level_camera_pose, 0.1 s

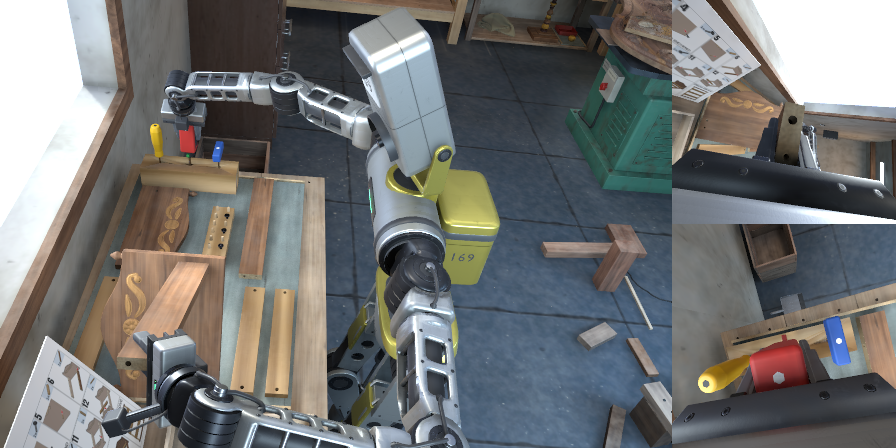R -311 985 1425, 1 94 35, 100 0 -3, 42. L -196 722 510, -58 38 72, 0 -89 46, 18. Base. Camera 1166, 7 67 74, 99 -11 0
R422746606501594535600500497042 L451680377442538572500411546018 B500500500

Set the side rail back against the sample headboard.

R422747606501593536600500497032 L451681377442538572500411546000
